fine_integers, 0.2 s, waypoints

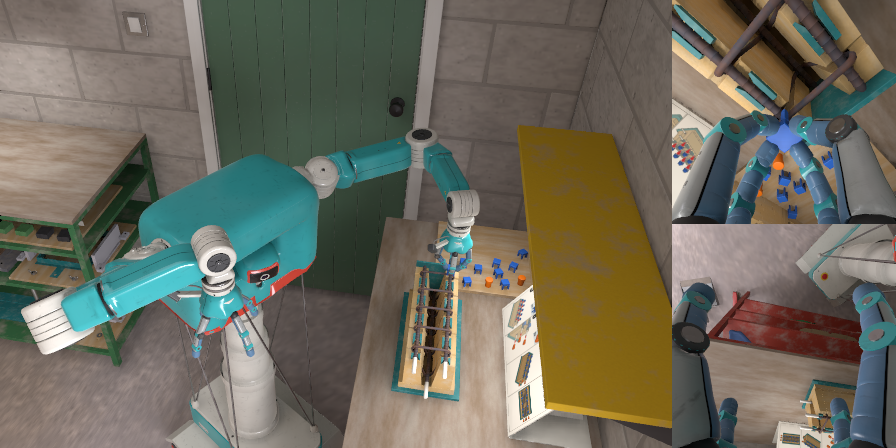R 323 -267 369, 0 1 -100, 0 100 1, 126, tips 0 -73 123, 72 0 123, 0 72 123, -72 0 123. L 428 404 168, 0 0 -100, -84 -54 0, 17, tips 0 15 123, 14 0 123, 0 -15 123, -16 0 122. Base. Camera 1027 -716 1287, -53 58 -62, 73 69 1
32265,-26650,36858,12,-31369,-152,12610,0,-7256,12321,7239,0,12327,0,7240,12327,-7240,0,12327,42785,40448,16760,-27581,15002,41,1688,0,1504,12277,1436,0,12315,0,-1524,12305,-1603,0,12249,0,0,0

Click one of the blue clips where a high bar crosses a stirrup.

32236,-26647,36863,1,-31406,-4,12610,0,-7253,12323,7235,0,12329,0,7235,12329,-7235,0,12329,42820,40337,15227,-27588,14980,-9,236,0,686,11885,161,50,11686,0,-273,11705,-476,50,11725,-3,2,-7
